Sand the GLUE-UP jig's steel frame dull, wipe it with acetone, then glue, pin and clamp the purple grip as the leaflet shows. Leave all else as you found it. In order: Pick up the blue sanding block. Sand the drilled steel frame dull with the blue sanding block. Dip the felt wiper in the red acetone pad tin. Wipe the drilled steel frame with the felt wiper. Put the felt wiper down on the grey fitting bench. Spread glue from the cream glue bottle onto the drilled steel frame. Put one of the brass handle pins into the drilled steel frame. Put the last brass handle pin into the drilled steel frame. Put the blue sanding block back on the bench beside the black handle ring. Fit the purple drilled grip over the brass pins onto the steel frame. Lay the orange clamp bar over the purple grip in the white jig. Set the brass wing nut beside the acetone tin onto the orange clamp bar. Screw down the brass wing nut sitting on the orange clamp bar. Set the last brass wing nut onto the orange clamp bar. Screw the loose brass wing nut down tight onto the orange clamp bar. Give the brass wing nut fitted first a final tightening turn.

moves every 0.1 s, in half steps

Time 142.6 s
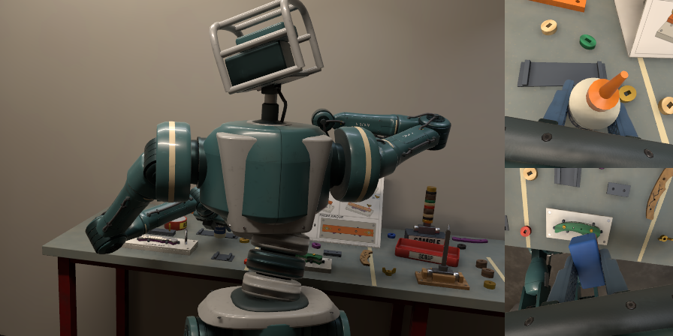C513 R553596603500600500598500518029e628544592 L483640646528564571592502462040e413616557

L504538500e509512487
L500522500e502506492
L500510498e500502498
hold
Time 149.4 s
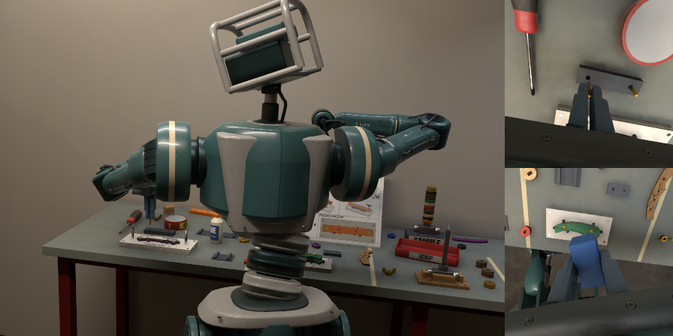C513 R553596603500600500598500518029e627544592 L420637655500600499599499484005e411588581

L498526504
L500518502
L500512502
L500510500
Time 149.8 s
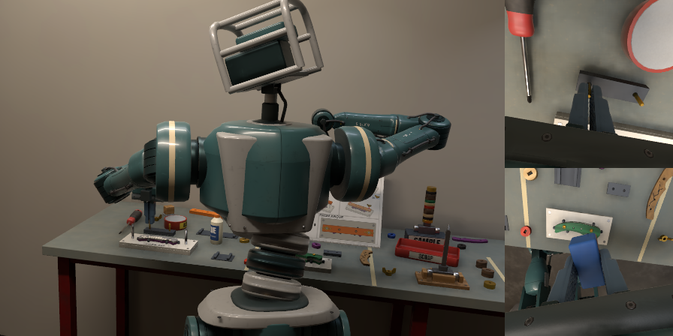C513 R553596603500600500598500518029e628544592 L420641656500600500599500484005e412589581

hold
L500502500
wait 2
L500504500
L500506500500500500518
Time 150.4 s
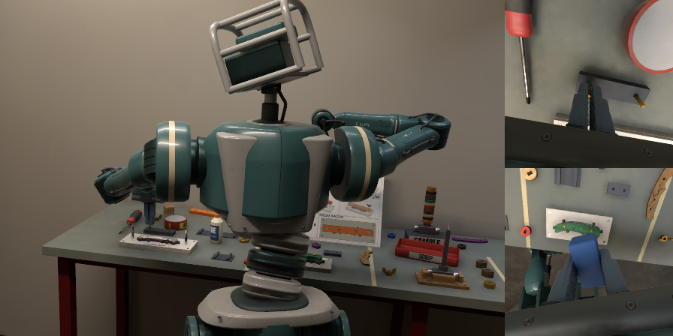C513 R553596603500600500598500518029e628544592 L420641656500600500599500484005e412590581

hold
hold
hold
hold
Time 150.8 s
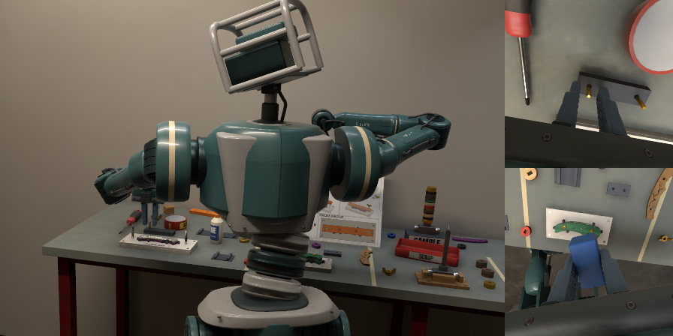C513 R553596603500600500598500518029e628544592 L420642656500600500599500484023e412590581

hold
L504472496502502500540
L512450493506502498540
L537458480516504495540e462504464
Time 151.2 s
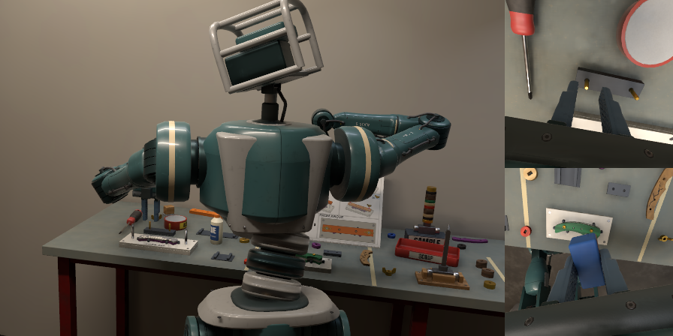C513 R553596603500600500598500518029e628544592 L421638655500600501599500483029e410589580

L564480466529506492540
L581488455537508488538
L591488451541510486500
L597488448543512485500
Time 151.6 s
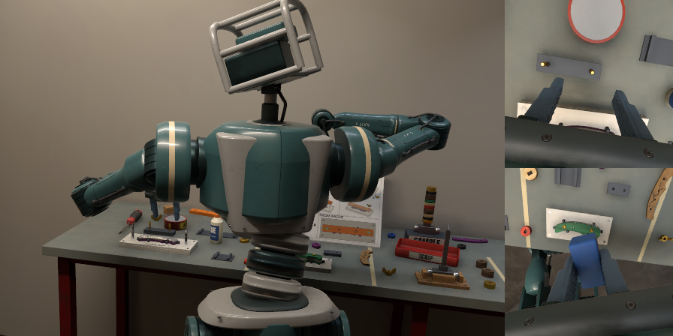C513 R553596603500600500598500518029e628544592 L438632646508596529597499477069e400596566

L597486446545512485500
L597484446545510485500
L599482446543510485500
L593482448541512484500
